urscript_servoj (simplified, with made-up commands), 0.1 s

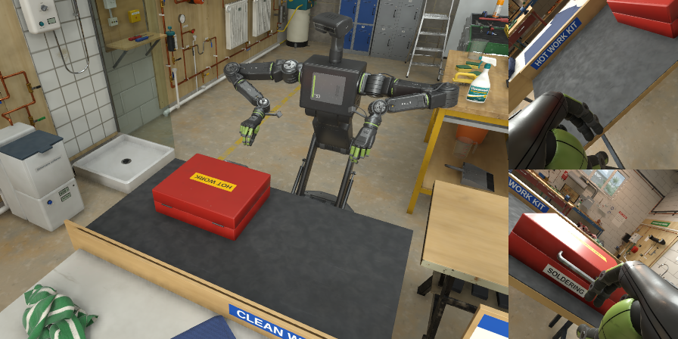R joints 59 81 -94 142 -14 -62 98, 420 -270 117, 50 0 -87, 87 -1 50, 30, tips 15 25 124, 23 69 125, 6 70 125, -10 40 66, -22 39 59. L joints 119 71 -120 132 63 -60 60, 429 245 183, 1 0 -100, -99 16 -1, 21, tips 15 -29 124, 24 -65 125, 6 -64 125, -10 -40 66, -22 -39 60. Torso joints 409. Base. Camera 1785 438 996, -74 -37 -56, -45 89 1
right: servoj([1.0232, 1.4143, -1.6390, 2.4794, -0.2452, -1.0897, 1.7084])
right: rq_move(176)
right: set_thumb([0.015, 0.025, 0.124])
right: set_index([0.023, 0.069, 0.125])
right: set_middle([0.006, 0.070, 0.125])
right: set_ring([-0.010, 0.040, 0.066])
right: set_little([-0.022, 0.039, 0.059])
left: servoj([2.0801, 1.2318, -2.0949, 2.2991, 1.1013, -1.0455, 1.0446])
left: rq_move(200)
left: set_thumb([0.015, -0.029, 0.124])
left: set_index([0.024, -0.065, 0.125])
left: set_middle([0.006, -0.064, 0.125])
left: set_ring([-0.010, -0.040, 0.066])
left: set_little([-0.022, -0.039, 0.060])
set_torso([0.409])
set_base([0.000, 0.000, 0.0000])

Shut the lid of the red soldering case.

right: servoj([1.0290, 1.3985, -1.6354, 2.4569, -0.2279, -1.0815, 1.7025])
right: set_ring([-0.010, 0.040, 0.065])
right: set_little([-0.022, 0.039, 0.060])
left: servoj([2.0691, 1.2130, -2.0970, 2.2721, 1.1052, -1.0320, 1.0394])
left: set_thumb([0.015, -0.030, 0.124])
left: set_little([-0.021, -0.039, 0.060])
set_base([-0.032, 0.000, 0.0000])
